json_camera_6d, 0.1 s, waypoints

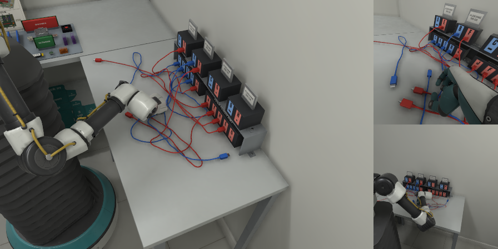R -151 -53 1100, -36 38 85, 61 -59 52, 9, tips 18 30 107, 18 64 108, 7 43 74, -10 40 66, -22 39 59. Base. Camera 825, 6 -66 -75
{"arm": {"position": [-0.151, -0.053, 1.100], "rotation": [-0.705, -0.709, 0.025, 0.613, -0.591, 0.524], "gripper": 0.009, "thumb": [0.018, 0.030, 0.107], "index": [0.018, 0.064, 0.108], "middle": [0.007, 0.043, 0.074], "ring": [-0.010, 0.040, 0.066], "little": [-0.022, 0.039, 0.059]}, "base": [0.000, 0.000, 0.000]}

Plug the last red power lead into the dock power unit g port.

{"arm": {"position": [-0.181, -0.051, 1.127], "rotation": [-0.735, -0.671, 0.094, 0.569, -0.536, 0.624], "gripper": 0.009, "thumb": [0.018, 0.029, 0.106], "index": [0.017, 0.064, 0.108], "middle": [0.007, 0.043, 0.074], "ring": [-0.010, 0.040, 0.065], "little": [-0.021, 0.039, 0.059]}, "base": [0.000, 0.000, 0.000]}
